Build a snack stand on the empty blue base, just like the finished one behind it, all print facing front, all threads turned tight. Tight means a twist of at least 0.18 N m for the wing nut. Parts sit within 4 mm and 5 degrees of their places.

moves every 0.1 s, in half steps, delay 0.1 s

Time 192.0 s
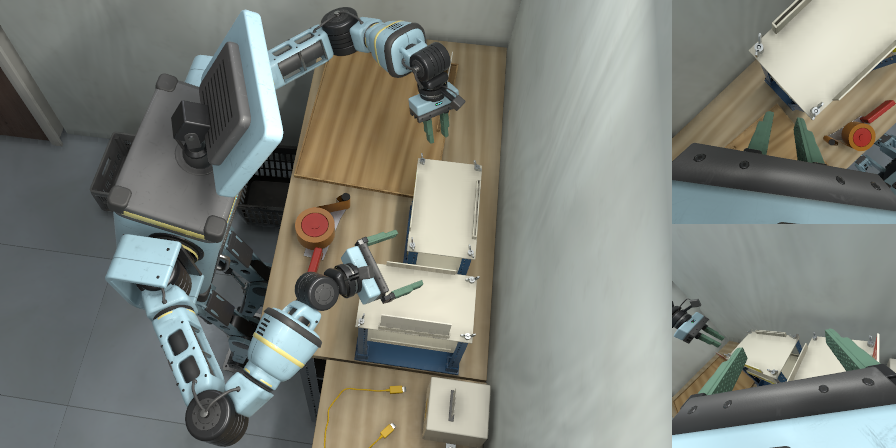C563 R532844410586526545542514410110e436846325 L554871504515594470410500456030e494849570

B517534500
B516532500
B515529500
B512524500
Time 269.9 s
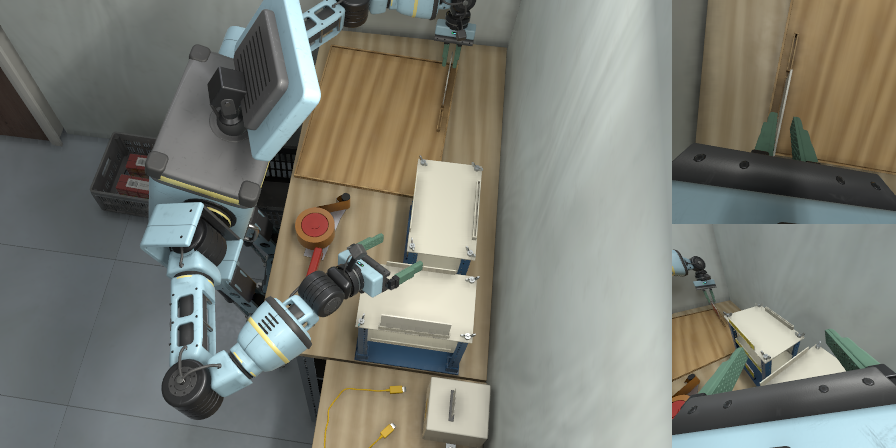C563 R526848414575530559567466434110e424844338 L571919600493594466402500521020e500859603

R454540502487468479500
R449544506487470479500e462536500
R451544512491474484500e466532500
R457540516492480490500e475514500
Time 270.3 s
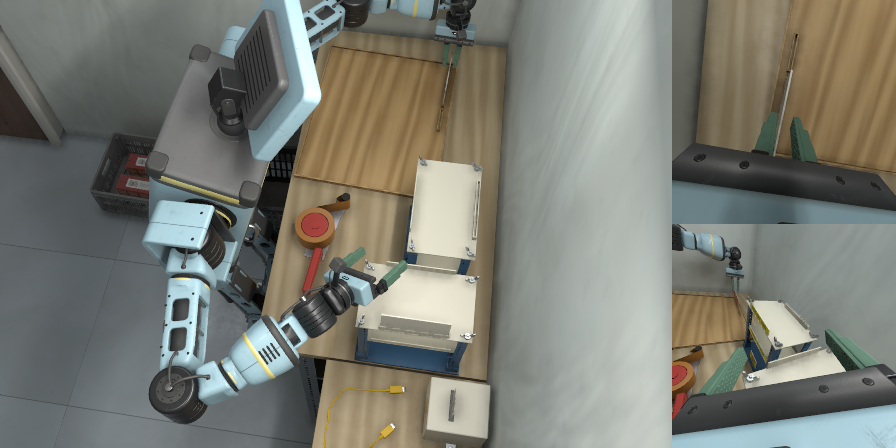C563 R517857414564526572573450453110e415851337 L571919599493594466402500521020e500859603

R474522511496490493500e484504501
R491508505
hold
hold
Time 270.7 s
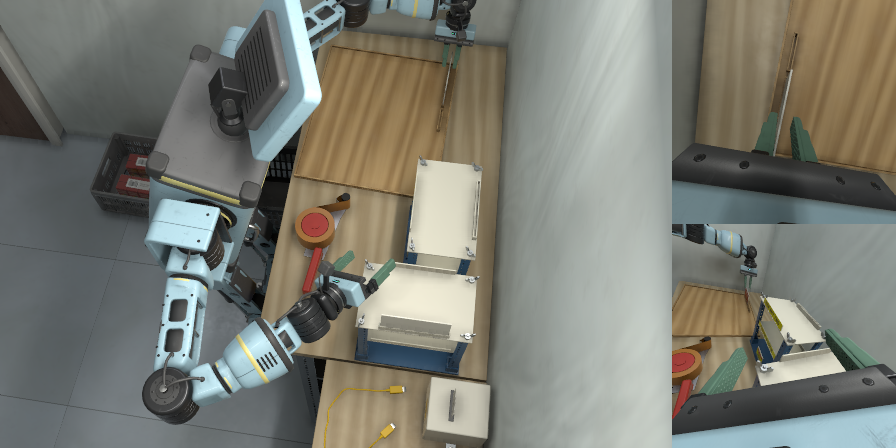C563 R512861416561525575573446459110e411853337 L571919600493594466402500521020e500860603

hold
L500502500
L502510499
L502520499501498502500
L501526497
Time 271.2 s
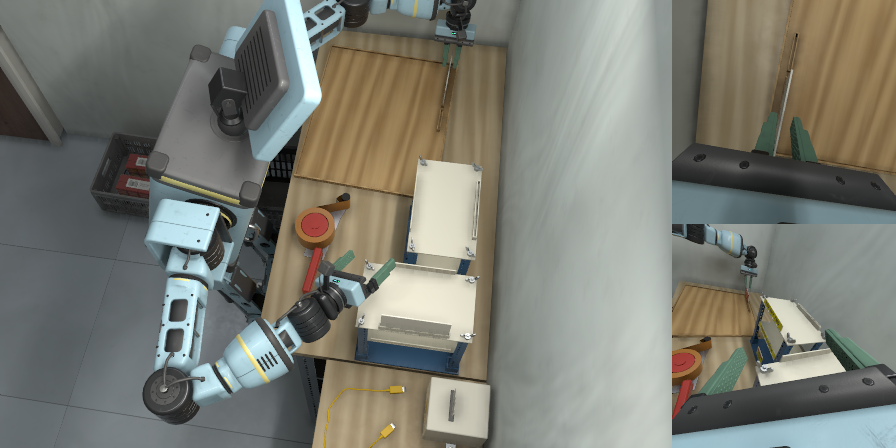C563 R512861416560525576574446459110e412853337 L571919600493594466402500521020e500860603

L502530499e506504492
L502530499
L500528500
L498528501
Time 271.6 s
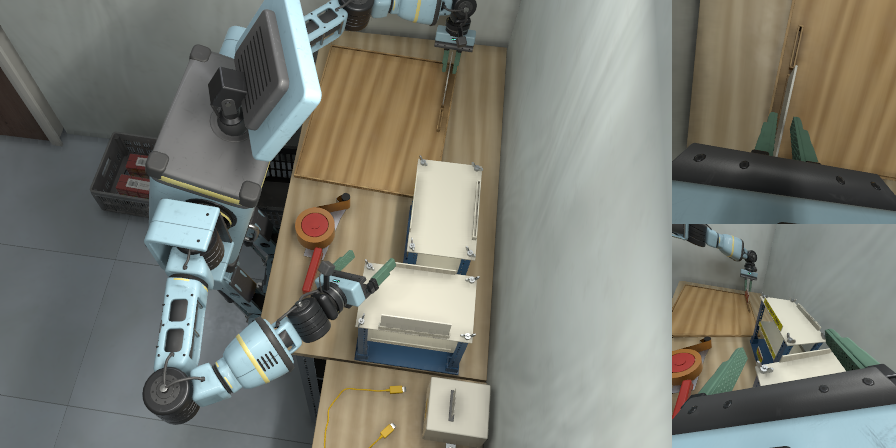C563 R512861416560525576574446459110e412853337 L572925599493594466402499520020e502861601

L500520500
L500510500
hold
hold
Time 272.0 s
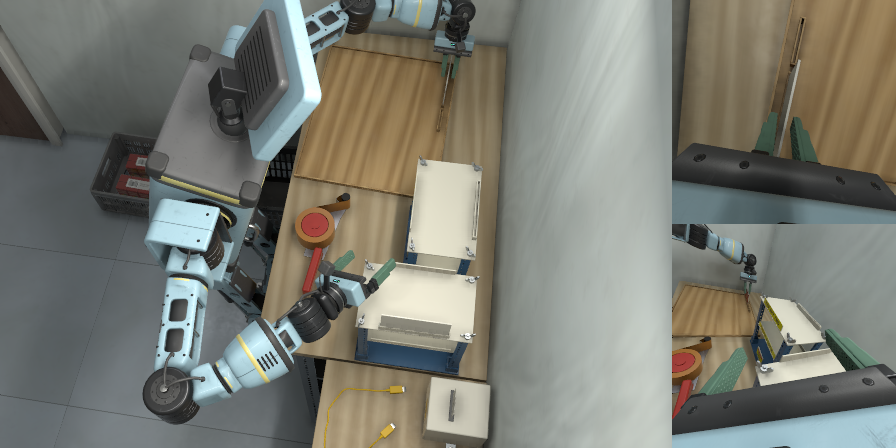C563 R512861416560525576574446459110e412853337 L571930599492594466402499520020e502863601

L500500500502500499480
hold
hold
hold
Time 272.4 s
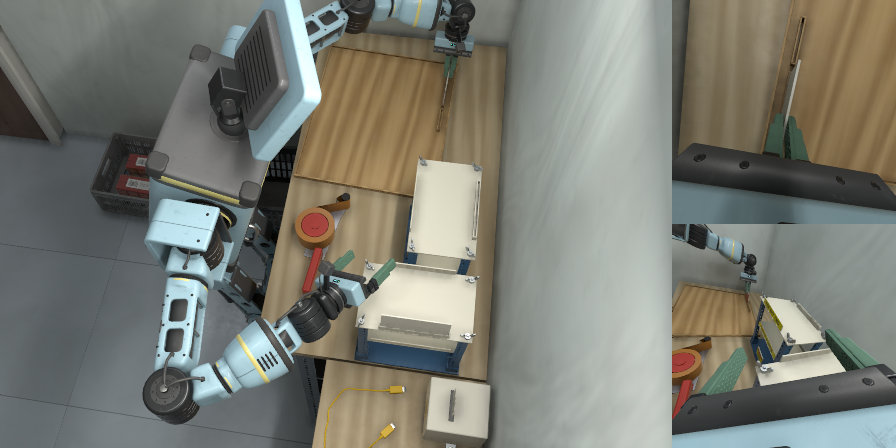C563 R512861416560525576574446459110e412853337 L571930599493594467402499520003e502863601

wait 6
L500492500
L500480500
L499462496
L497448490
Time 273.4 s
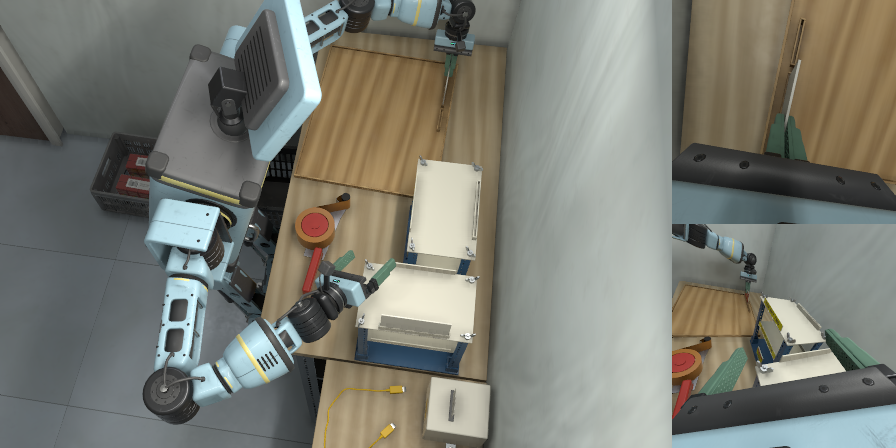C563 R512861416560525576574446459110e412853337 L572928599493594467402499520002e501862601

L490428476
L484412459
L478406440498498501500
L478410425
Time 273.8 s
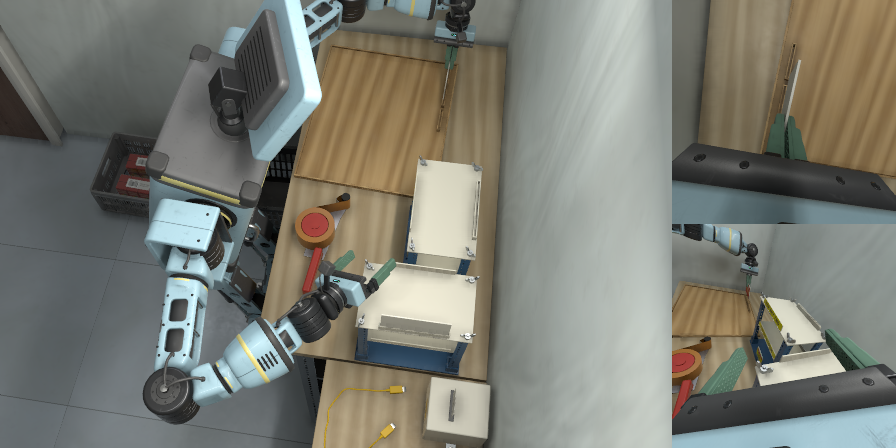C563 R512861416560525576574446459110e412853337 L570913594493594467402500520002e497856606

L477416417
L480418412
L482424407500498500500
L485428402e511474488
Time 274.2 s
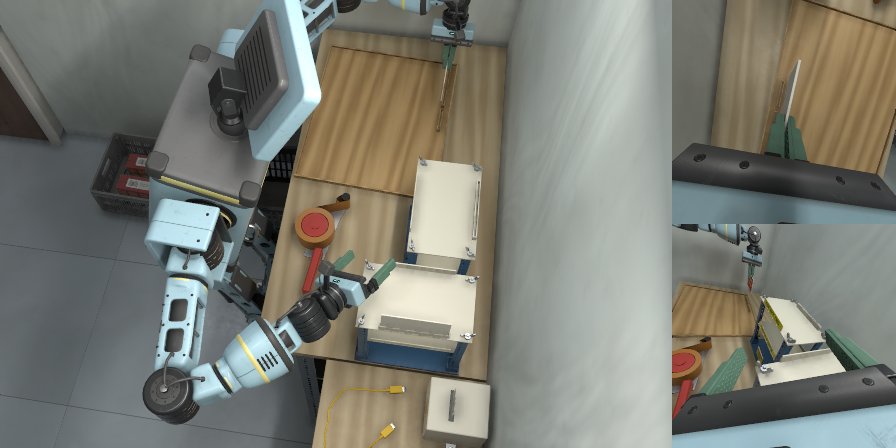C563 R512861416560525576574446459110e412853337 L565894577493594467402499519002e494851609

L485432397e517472482
L487434397498500501500e524476475
L491438396498498501500e533476466
L495438394e535472459
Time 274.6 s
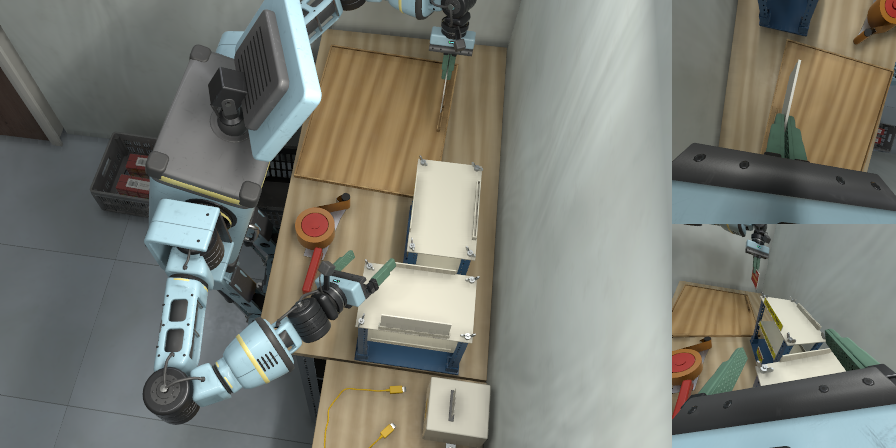C563 R512861416560525576574446459110e412853337 L562879555494594467402500518002e498846605

L495444390e540470449
L499448389e540468443
L503452387498498501500
L505456387
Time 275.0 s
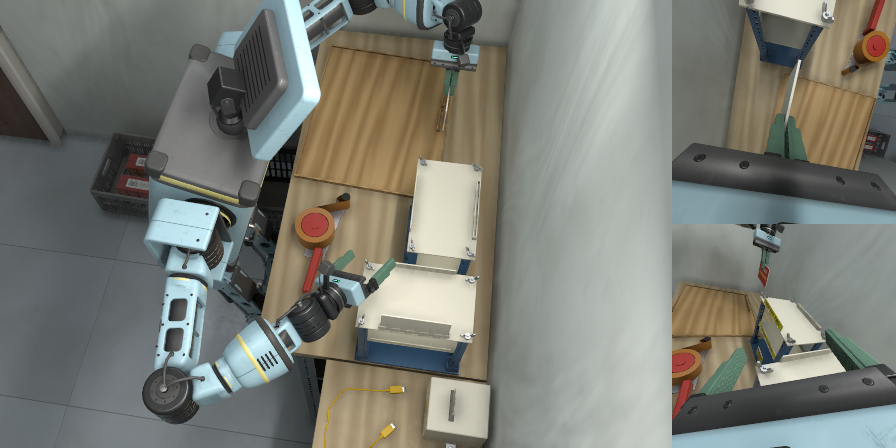C563 R512861416560525576574446459110e411853337 L561867532494594467401500517002e506839594

L507456386
L509460386499498498500
L513466384
L516470383
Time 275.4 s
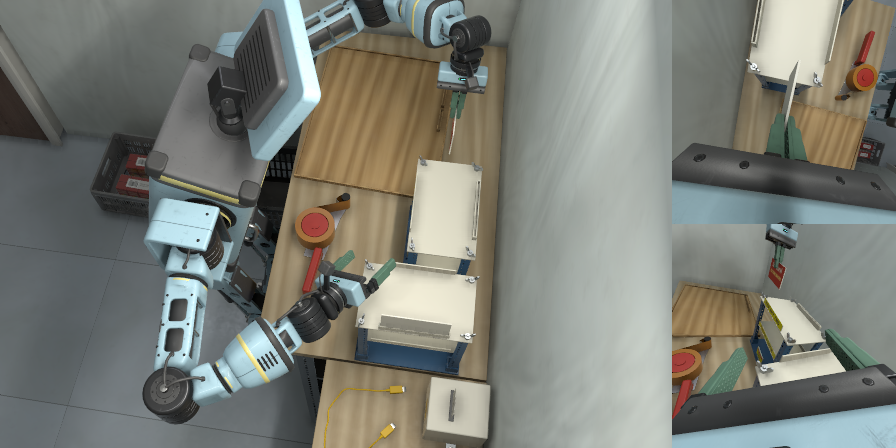C563 R512861416560525576574446459110e412853337 L563857507494594467401499516002e515832577

L520478382e519470391
L523484383499498498500
L527494384
L530508387
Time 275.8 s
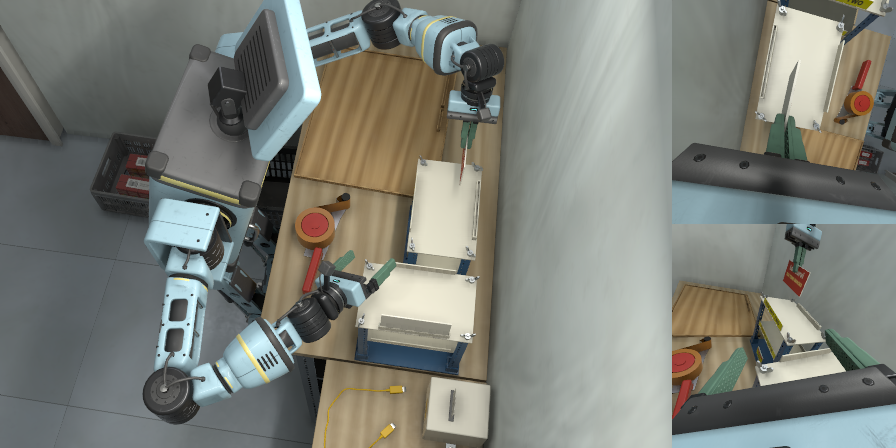C563 R512861416560525575574446459110e412853337 L567852482495594467401500515002e520827552

L531528401500498500500
L527540422
L519540454
L510532480
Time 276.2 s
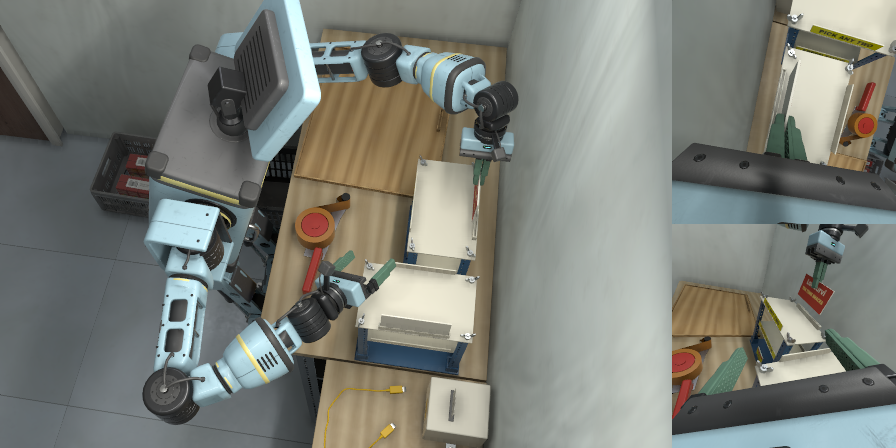C563 R512861416560525575574446459110e412853337 L573857460494594466401499514002e519828525

L505518496
L502506499
hold
hold
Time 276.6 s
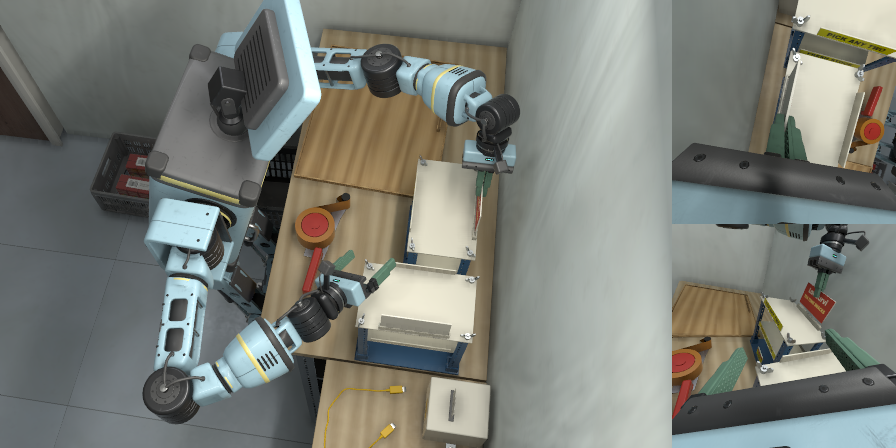C563 R512861416560525576574446459110e412853337 L574861457495594466401500514002e519830522

hold
hold
L501504502
L502508499
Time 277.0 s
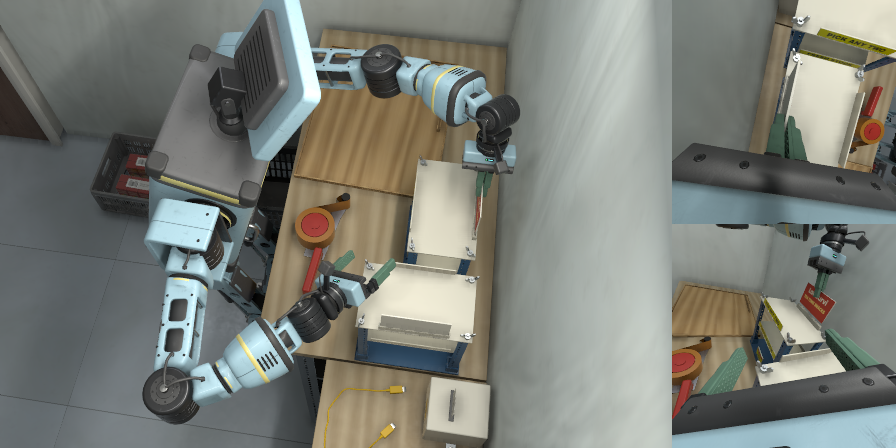C563 R512861416560525576574446459110e412853337 L574861457495594466401500514002e519830522

L502510499501500502500
L501512497
L500512500
L500512500
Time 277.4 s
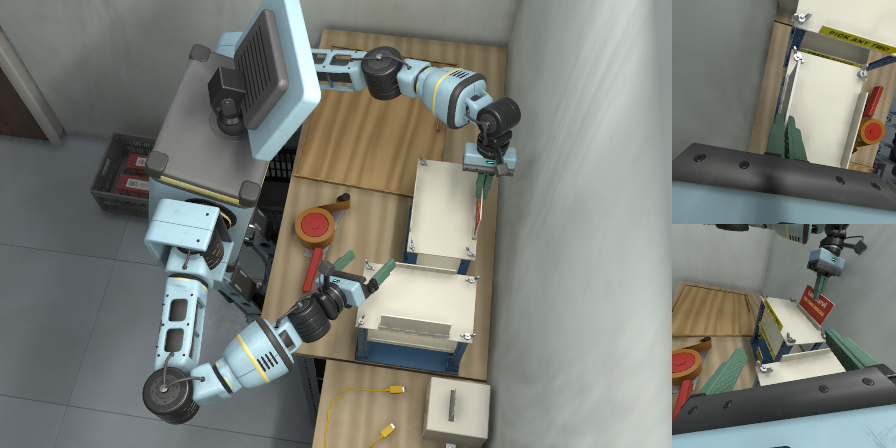C563 R512861416560525576574446459110e412853337 L575864457494594467401499514002e519831521

L501510502
L500508500
hold
hold
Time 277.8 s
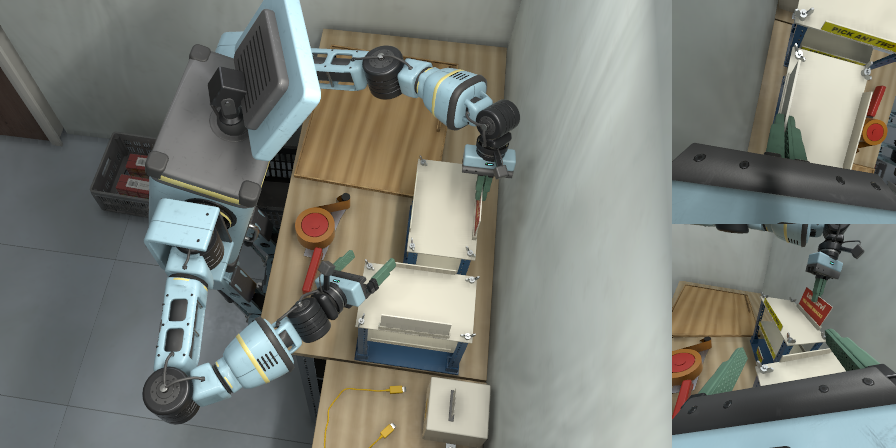C563 R512861416560525576574446459110e412853337 L575866457494594467401499514002e520833522

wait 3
L500504500
L500508500
L500510500
L500510500
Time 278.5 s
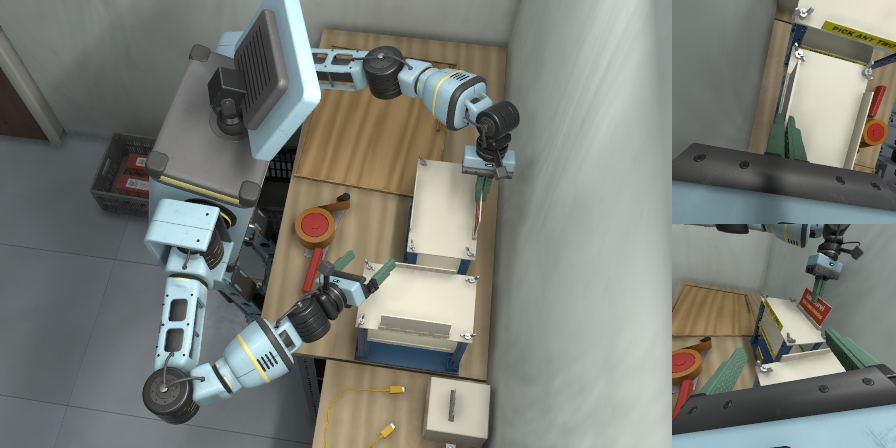C563 R512861416560525576574446459110e412853337 L575866457494594467401499514002e520833523

hold
L500502500500500500518
hold
hold
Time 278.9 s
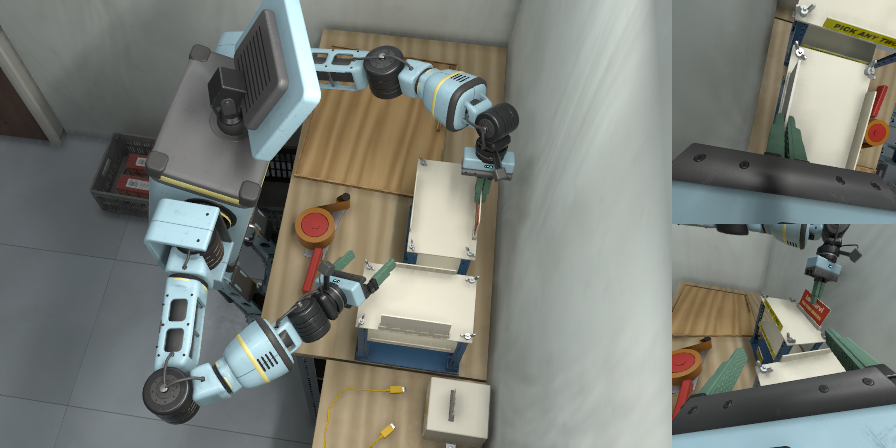C563 R512861416560525576574446459110e412853337 L575868457494594467401499514003e520834523

hold
hold
hold
hold
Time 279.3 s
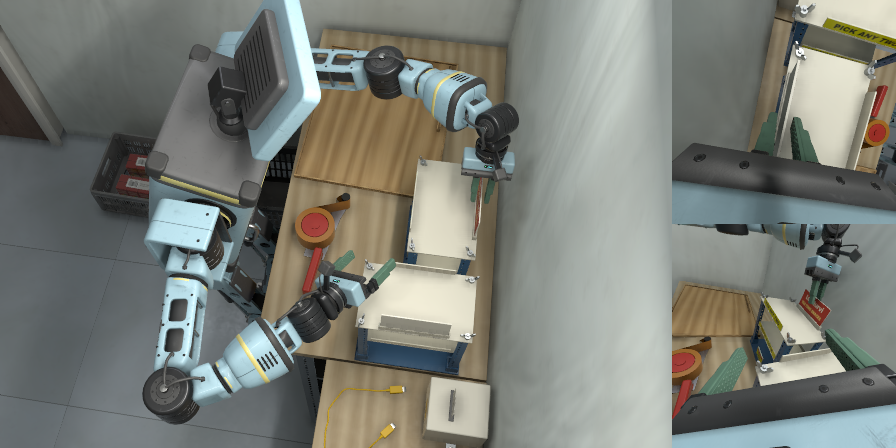C563 R512861416560525576574446459110e412853337 L575868457494594467401499514020e520834523

hold
hold
hold
L501488508
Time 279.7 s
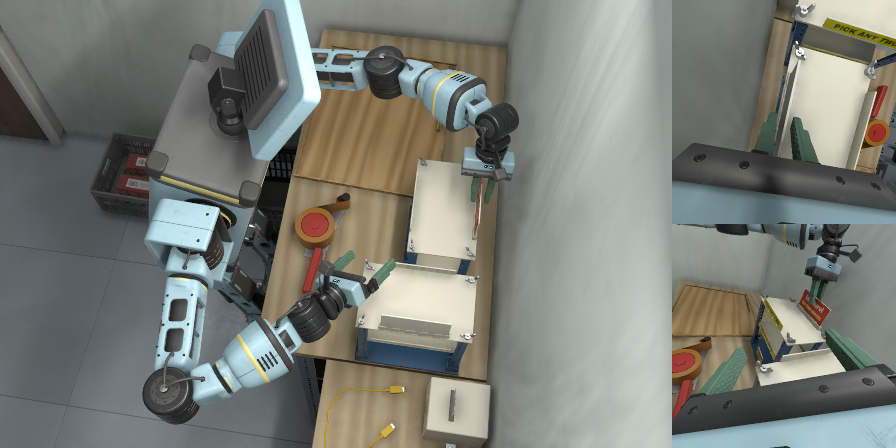C563 R512861416560525576574446459110e412853337 L575868457494594467401499514020e520834523

L501472515
L500452525
L495442531
L478448535
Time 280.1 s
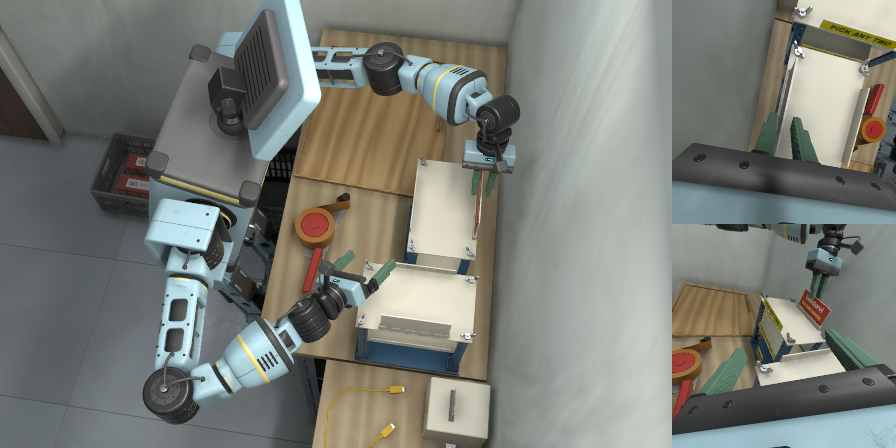C563 R512861416560525576574446459110e412853337 L575862460494594467401499514020e520831525

L456464538
L441474545
L429482546
L422486551
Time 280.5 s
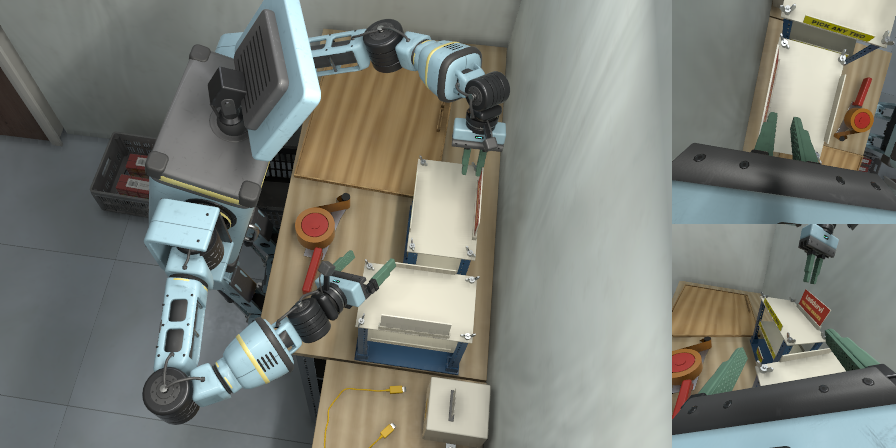C563 R512861416560525576574446459110e412853337 L567853468495594467401499514020e521827541

L422484563
L432480575e479490597
L472476581
L519474578
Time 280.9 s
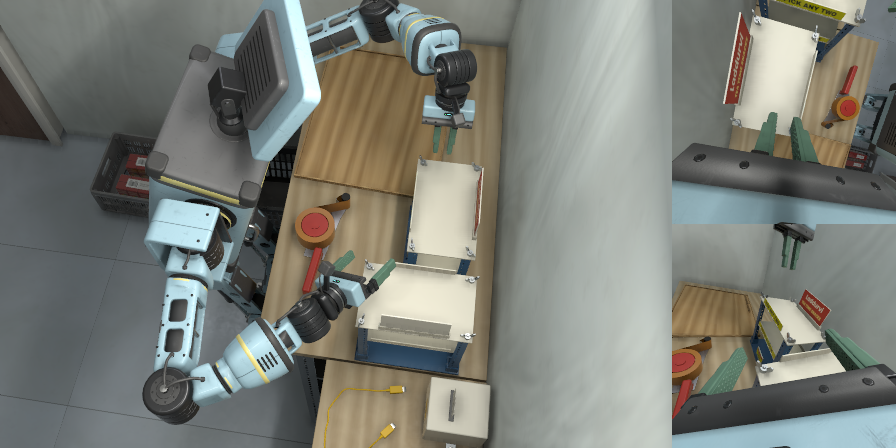C563 R512861416560525576574446459110e412853337 L551850482495594467401500514020e518825562

L565476559
L592484535
L585492516
L564494509
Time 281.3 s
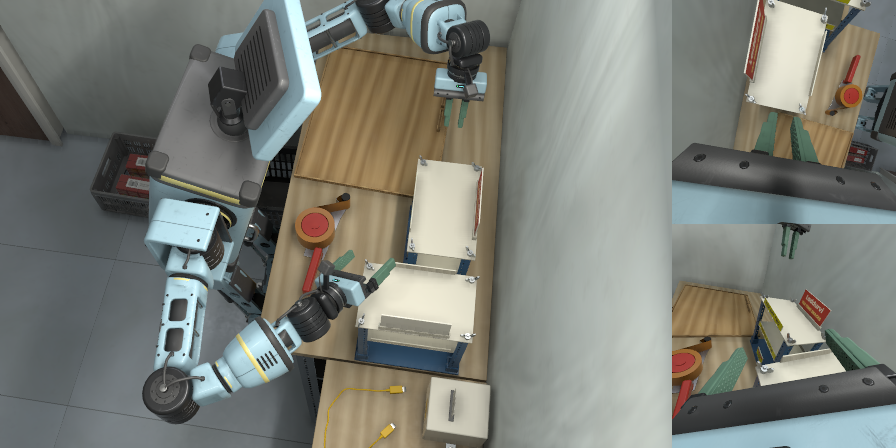C563 R512861416561525575574446459110e412853337 L561844495494594466401499514020e517825565

L535498503
hold
hold
hold
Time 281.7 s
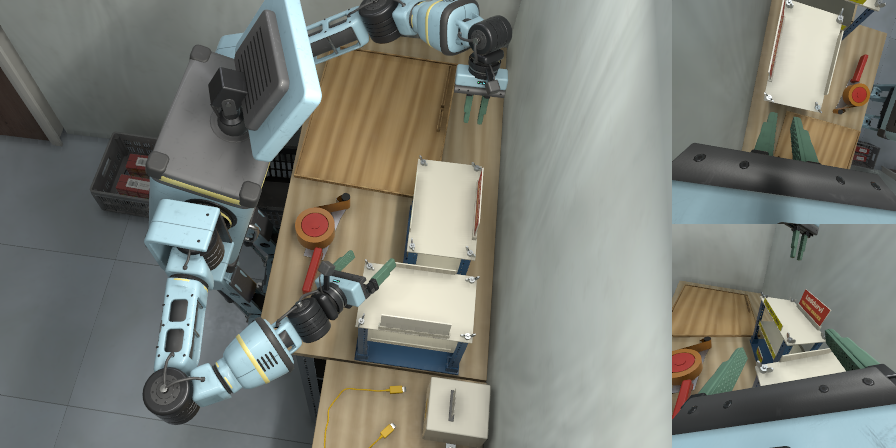C563 R512861416560525576574446459110e412853337 L570844496494594467401499514020e519824558

hold
hold
hold
hold
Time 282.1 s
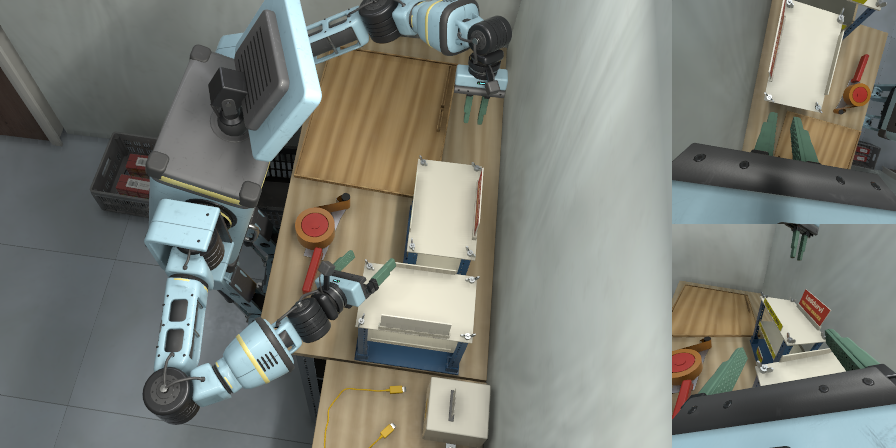C563 R512861416560525576574446459110e412853337 L570844496494594467401499514020e519824558

hold
hold
hold
hold
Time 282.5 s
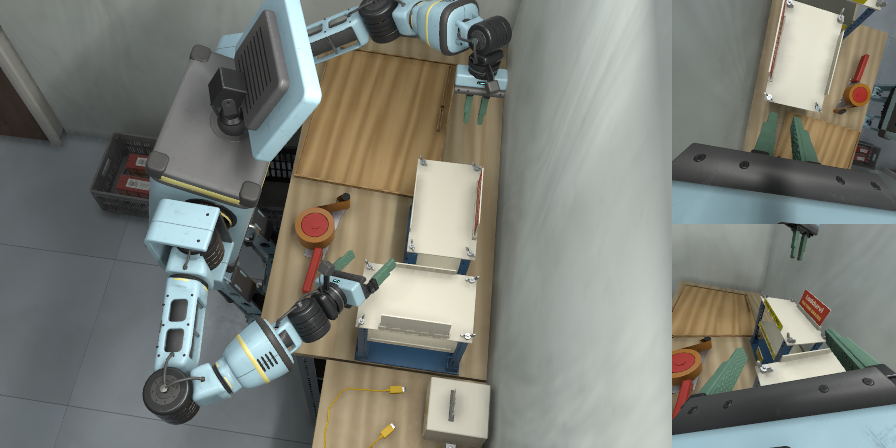C563 R512861416560525576574446459110e412853337 L570844496494594467401499514020e518824558

done
